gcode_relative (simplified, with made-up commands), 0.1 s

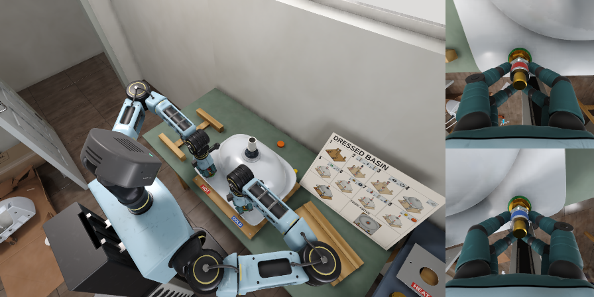R 323 -103 160, 0 0 -100, -33 -94 0, 22, tips 18 -19 131, 19 19 131, -19 8 128, -19 -9 128. L 322 113 160, 0 0 -100, -3 -100 0, 22, tips 19 19 131, 19 -20 131, -19 -8 128, -19 9 128. Base. Camera 86 -344 1013, 35 47 -81, 73 -68 -7

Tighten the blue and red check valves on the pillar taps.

T1 G91 G1 X3.4 Y2.4 Z0.0 A0.0 B0.0 C-12.8 S7.4
T2 G91 G1 X2.6 Y3.5 Z-0.1 A0.3 B-0.3 C-12.6 S6.7
T2 M100 (index) 0.0 -1.0 0.0
T2 M100 (middle) 0.0 -1.2 0.5
T2 M100 (ring) 0.0 1.2 0.5
